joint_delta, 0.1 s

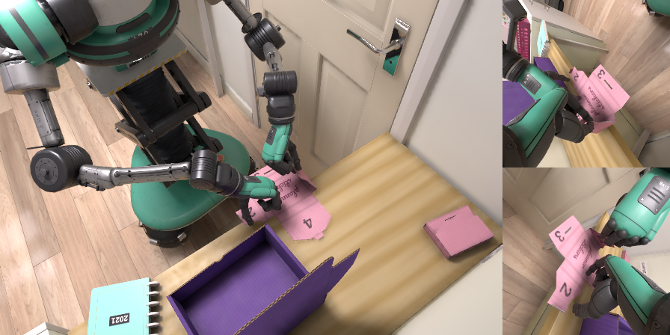R joints 56 24 -53 88 51 -60 -44, 593 -14 18, 37 -12 -92, 15 99 -7, 42, tips 15 8 124, 15 86 125, 6 44 74, -10 40 66, -22 39 60. L joints 39 23 -30 106 37 -81 -69, 568 106 54, 54 26 -80, 0 95 31, 0, tips 14 -35 124, 18 -46 124, 6 -45 63, -10 -42 56, -22 -42 51. Torso joints 163. Base. Camera 909 -230 792, -47 30 -83, 64 77 -9

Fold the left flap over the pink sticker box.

R502497494489495495499497t500500500i502493500m500500501r500500500l500500500 L502497483488479506500500t502487496i502512494m500500500r500500500l501501501 B500500500
